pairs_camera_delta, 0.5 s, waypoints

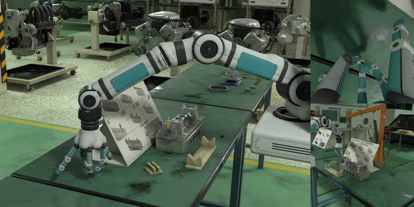R -219 222 1457, -3 96 29, 64 24 -73, 10, tips 0 -12 146, 102 -33 138, 8 10 146, -8 11 147, -103 -34 138. Base. Camera 674, 3 -96 -29

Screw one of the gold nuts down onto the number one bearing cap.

position x=+76 y=-78 z=+33 rotation rx=-0.3 ry=+4.2 rz=+11.6 grip=-10 thumb thumb_x=+0 thumb_y=+8 thumb_z=-4 index index_x=-5 index_y=+2 index_z=+3 middle middle_x=-5 middle_y=-6 middle_z=-4 ring ring_x=+5 ring_y=-7 ring_z=-5 little little_x=+4 little_y=+1 little_z=+3 | base forward=+0 left=+0 turn_left=+0.0
